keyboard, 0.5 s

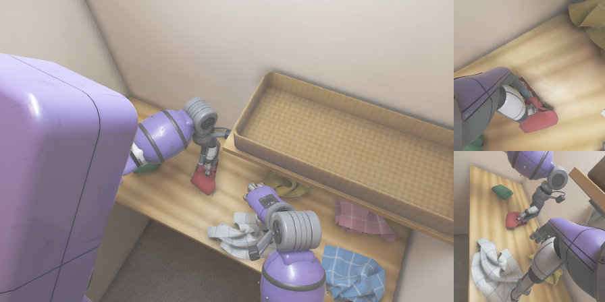R 36 785 258, 0 100 0, -40 0 92, 96, tips 15 -12 123, 21 106 124, 4 107 125, -13 107 122. L -103 909 444, -19 74 -64, -21 -67 -71, 0, tips 17 -43 123, 21 -59 126, 3 -55 124, -12 -51 121. Base. Camera 1748, -4 87 49, 100 5 0

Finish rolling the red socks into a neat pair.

L> f1 w1 i1
